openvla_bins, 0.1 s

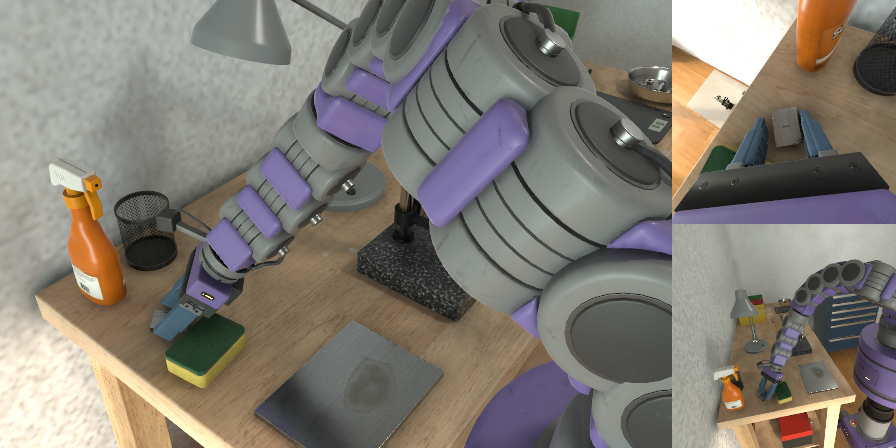R -232 128 906, -64 61 46, -1 -61 79, 47. Camera 665, 1 -80 -60

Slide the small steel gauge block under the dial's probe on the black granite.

128 128 128 128 128 128 18
